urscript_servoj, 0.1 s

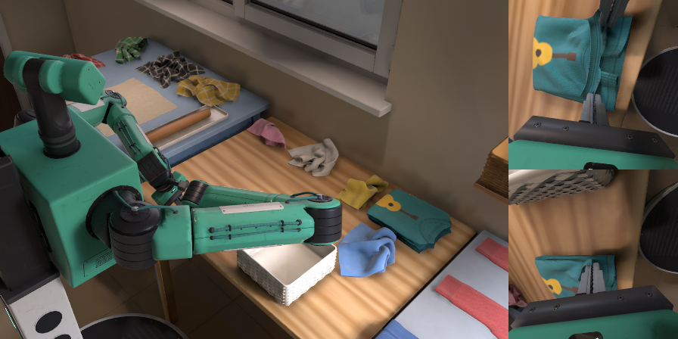R joints 85 33 -114 137 -136 76 18, 401 -82 34, 36 12 -93, -93 -7 -37, 2. L joints 67 35 -98 137 37 -84 17, 391 57 33, 38 -19 -91, -93 -7 -37, 3. Torso joints 568. Base. Camera -236 -946 1114, 53 58 -62, 74 -68 0
servoj([1.4830, 0.5736, -1.9880, 2.3831, -2.3697, 1.3279, 0.3109]) # right
rq_move(250) # right
servoj([1.1663, 0.6054, -1.7107, 2.3951, 0.6444, -1.4724, 0.2961]) # left
rq_move(248) # left
set_torso([0.568])
set_base([0.000, 0.000, 0.0000])

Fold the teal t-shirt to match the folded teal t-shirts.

servoj([1.4837, 0.5743, -1.9874, 2.3835, -2.3677, 1.3276, 0.3102]) # right
rq_move(213) # right
servoj([1.1669, 0.6052, -1.7099, 2.3953, 0.6465, -1.4728, 0.2961]) # left
rq_move(213) # left
